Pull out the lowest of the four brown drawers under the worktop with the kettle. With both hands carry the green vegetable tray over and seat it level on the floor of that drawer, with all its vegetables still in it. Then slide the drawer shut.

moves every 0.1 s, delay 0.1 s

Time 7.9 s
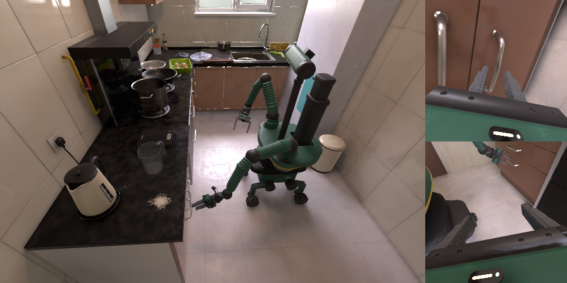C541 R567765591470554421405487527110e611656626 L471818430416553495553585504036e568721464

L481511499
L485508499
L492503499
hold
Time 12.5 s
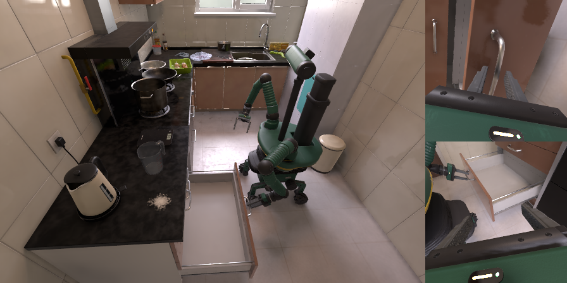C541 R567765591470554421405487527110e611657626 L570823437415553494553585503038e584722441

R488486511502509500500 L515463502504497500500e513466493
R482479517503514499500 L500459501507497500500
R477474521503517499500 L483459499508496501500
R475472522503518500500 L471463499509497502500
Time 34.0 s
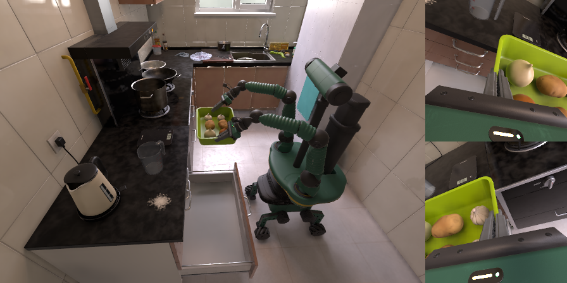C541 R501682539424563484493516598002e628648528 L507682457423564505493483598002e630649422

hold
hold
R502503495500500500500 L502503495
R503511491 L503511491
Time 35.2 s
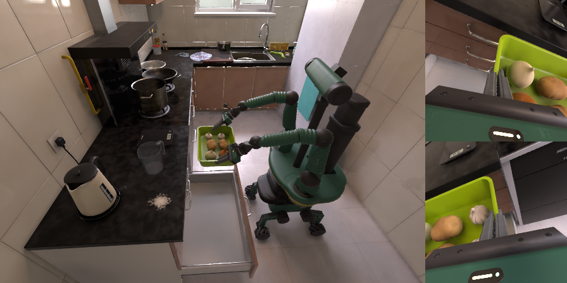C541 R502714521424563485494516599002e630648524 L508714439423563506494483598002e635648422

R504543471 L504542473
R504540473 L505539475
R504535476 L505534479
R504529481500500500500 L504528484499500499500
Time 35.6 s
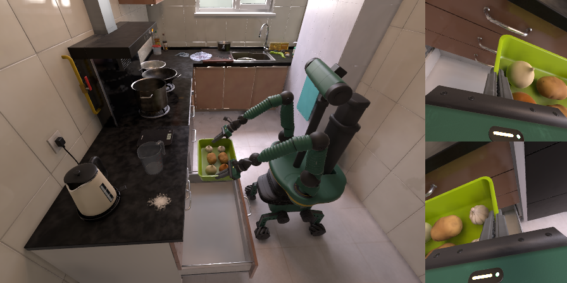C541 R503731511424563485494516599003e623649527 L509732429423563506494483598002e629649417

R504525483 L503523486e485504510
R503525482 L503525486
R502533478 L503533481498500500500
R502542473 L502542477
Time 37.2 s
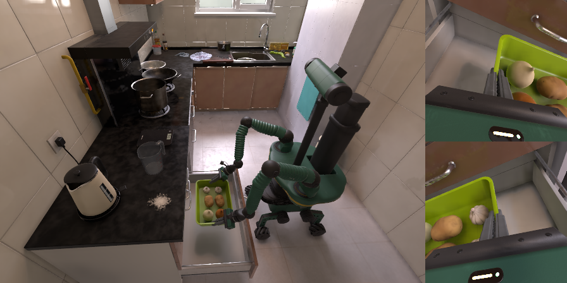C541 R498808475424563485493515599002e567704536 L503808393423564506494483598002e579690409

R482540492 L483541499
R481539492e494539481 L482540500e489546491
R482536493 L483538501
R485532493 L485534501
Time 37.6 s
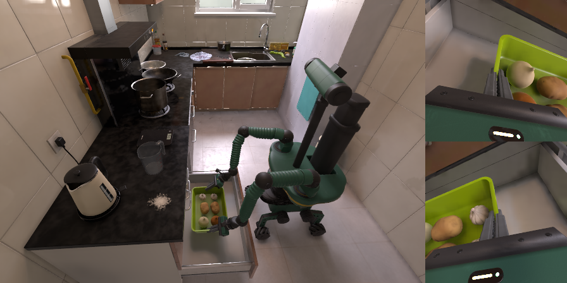C541 R489826473424563485493516598002e563721531 L495827391423564506494483598002e573709405

R489526494 L490527502
R492520495 L493521503
R494516496 L495518504
R496516495 L497517504
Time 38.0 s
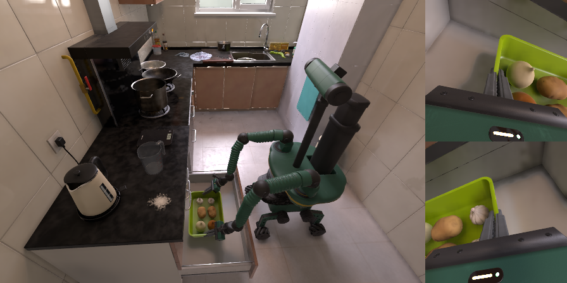C541 R484838472424563485494516599002e563734526 L490839390423564506494483598002e572723403

R498517495 L499517504
R499517496 L500517505
R500515496 L501516505
R501511496 L501513505
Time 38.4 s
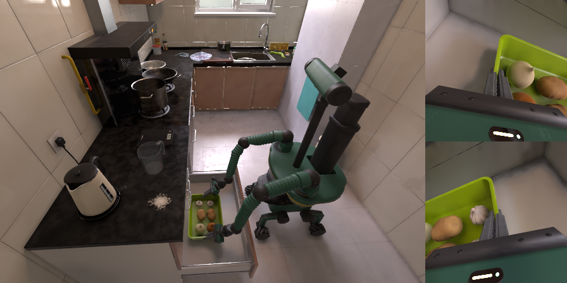C541 R483847472424563485493516598002e564743523 L489848390423564506493483598002e572733403

R501505496 L501507506
L502503506499501500500
hold
hold
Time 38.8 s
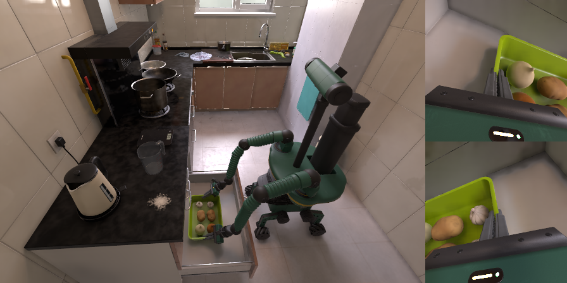C541 R483850472424563484494517598002e565746522 L489850389423564505493484598002e573736402

R500499496501501500523 L502504506500501500523
hold
R500499497
hold
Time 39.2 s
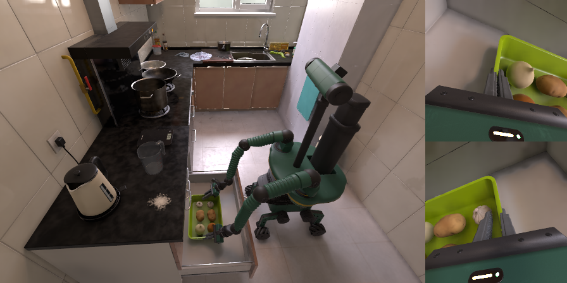C541 R483849470424563485494516599025e565746521 L489850390423564506494483598002e573736403

R501499501500500500500
R501499500
hold
hold
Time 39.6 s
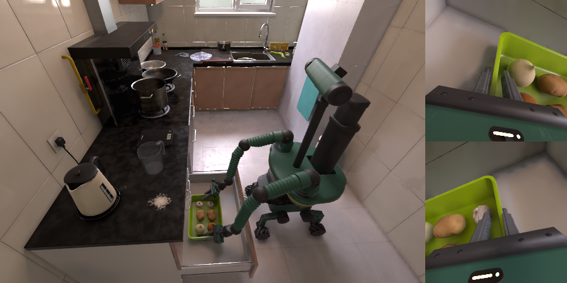C541 R483850471424563485494516599025e566747521 L489851391423564506494484598025e573737403

R501497501 L501497500
R504489501 L505489499
R508479502 L509479499
R513469503e494470511 L513468499
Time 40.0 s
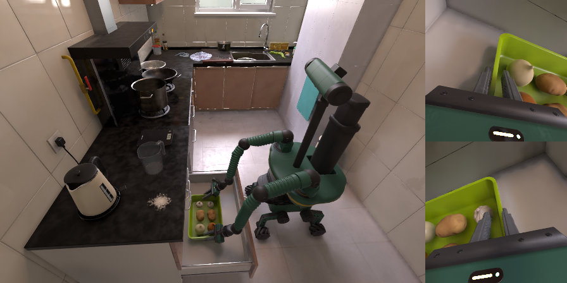C541 R484848471424563485494516599025e565745522 L490850391423564506494484598025e573735403

R516463504 L516462499500501500500
R518462505501499501500 L521460500499503500500e500459504
R520463506503498501500 L526461502497505501500e502461505
R522464507505497501500 L530461504495508502500
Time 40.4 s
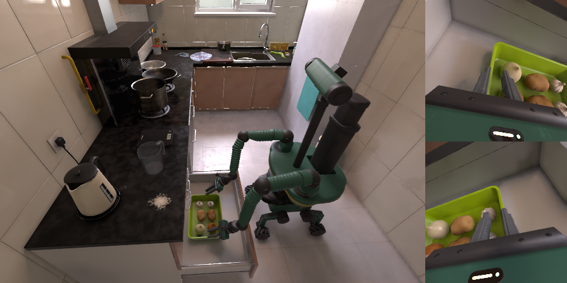C541 R492832473423562485493515599025e563731528 L499833391423563507497485599025e572719404

R523464508506497501500 L534460504495510503500
R523464508506497502500 L536460504495510503500
R523464509506497502500 L537462505495510503500
R521466512505497502500 L539465506495511503500
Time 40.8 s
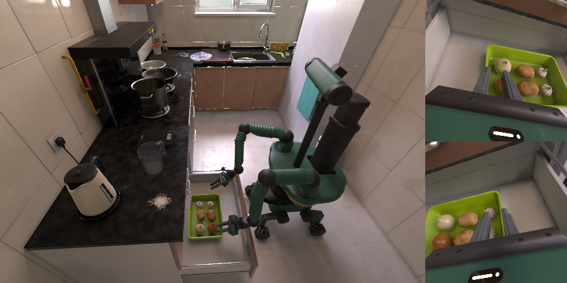C541 R502817476422562486488506599025e564715532 L513817392422561512510493599025e575702404

R517468516504499502500e509467506 L543469507497511503474
R512471519503501502500e510469508 L546475507499510503500
R509473521 L549481507500510503500
R507476523501502501500 L551485508501511503500
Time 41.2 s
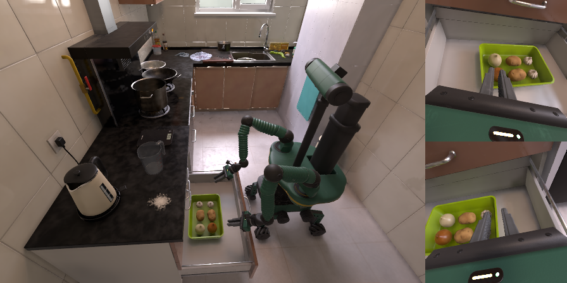C541 R508804483421560488486501599025e568701536 L532805395422559521525499597004e581690403

R506477524500503502500 L552487509502511503500e505502482
R505477525500503502500 L552488508502510504500e504506480
R504477525500503501500 L552488509502510504500e505508478
R504478525500503501500 L552489509502511503500e506511476
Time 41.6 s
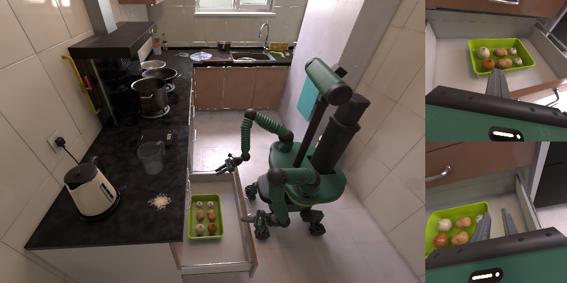C541 R511795494419559491490500599025e573692543 L554800399423555532538499592000e584689396

R504479524500503502500 L550495509502511503500e504517474
R504482519 L541513509502509503500e499534471
R503486514500501501500 L528530509502506502500e496549474
R501492508 L513542508e494552482
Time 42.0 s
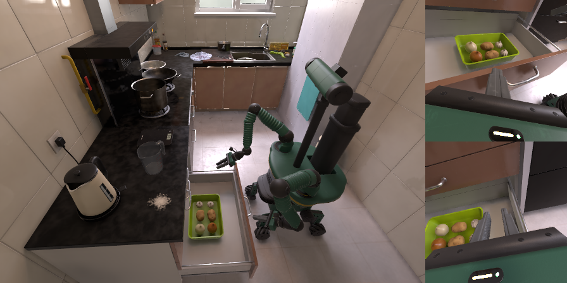C541 R512787503418557494493500600025e580683548 L572802403425551543550499587000e585697385

R500497503500501500500 L502544506500502500500e495546490
L498536504e497534495
L499524502e499524498
L500510501
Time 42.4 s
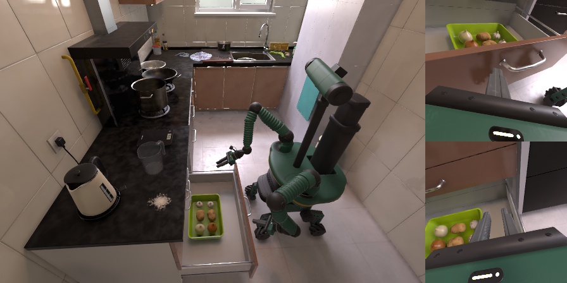C541 R512786504418557495494500600025e582681549 L573819405426549546552499585000e584717379

hold
hold
L501499501
hold
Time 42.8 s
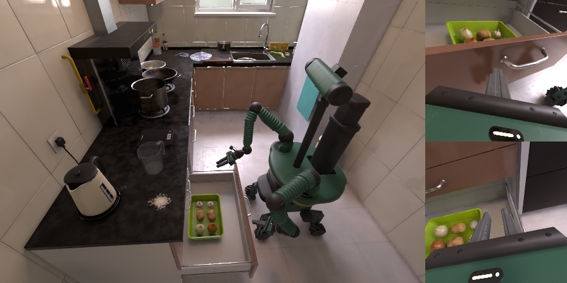C541 R512786504418557495494500600025e582681548 L573821405426550545552499585000e583720379

hold
R501499501
L500499501
R500499501
hold
L500498500
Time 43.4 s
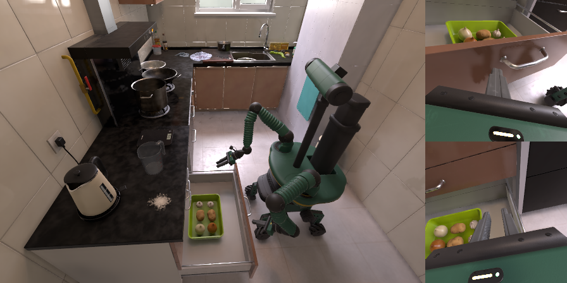C541 R512786504418557495494500600025e582682549 L573821406426550545552499585000e583720379

hold
L496498499
L489497498
L482496497
L477496496499499501500
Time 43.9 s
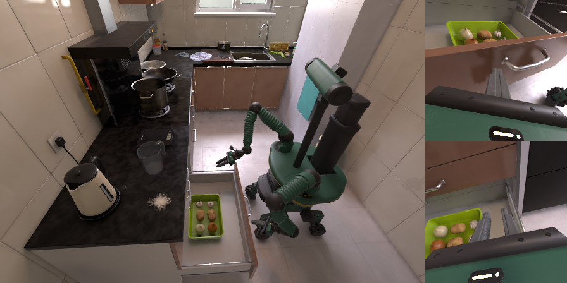C541 R512786504418557495494500600025e582682549 L571820405426550545552499585000e583719380

L472497497499498501500
L465497497500496501500
L454497497500494501500e492488517
L448498496500493500500
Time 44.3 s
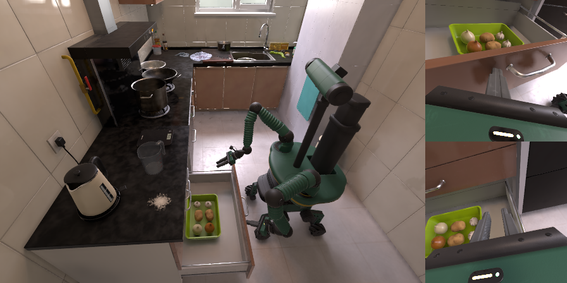C541 R512786504418557495494500600025e582682549 L560820404425550543550499587000e582714383

L443498496500492501500
L441498496500492501500
L442498496500492501500
L442498496500492501500e493497517
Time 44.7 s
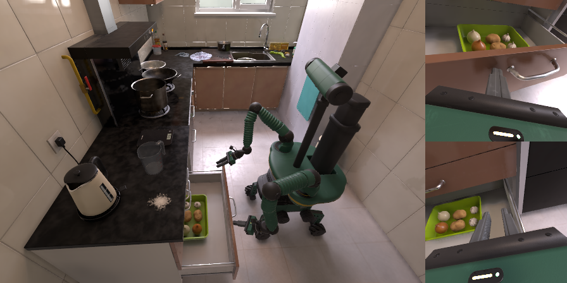C541 R512786504418557495494500600025e581682549 L537820403421550536541499591000e578709390

L443498497500492500500
L443499497500492500500
L444499497500493501500
L445499497500493501500
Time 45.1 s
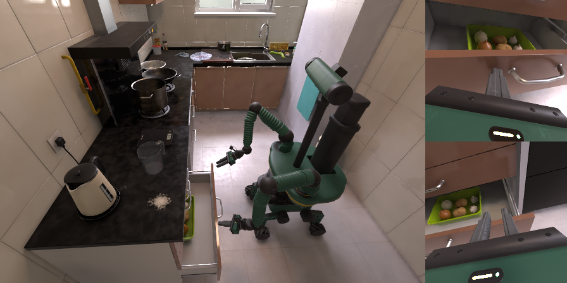C541 R512786504418557495494500600025e581682549 L515820401418551527531499595000e576709396

L445498497500492500500
L445499497500492500500
L447499497499493500500e493519515
L450499498499494500500
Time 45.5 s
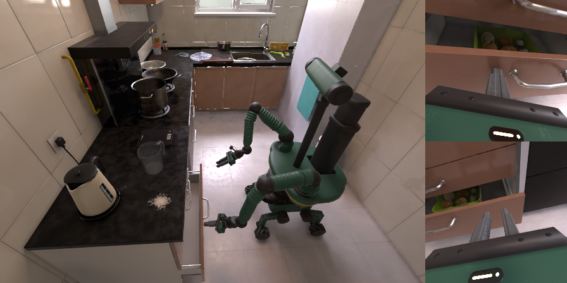C541 R512786504418557495494500600025e581682549 L487820399415550517519499598000e573713401

L458498499500494501500
L468498499500495501500
L477498499
L482499499
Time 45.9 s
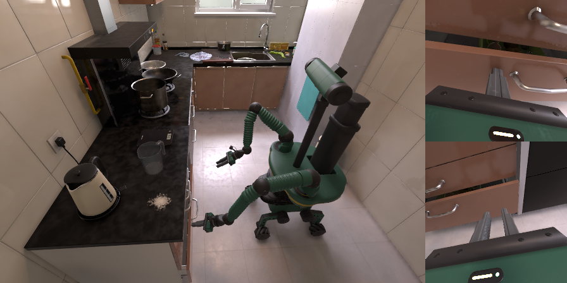C541 R512786504418557495494500600025e581681549 L469820398414550510511499599000e572722405

L485499499
L486499499
L490499500
hold
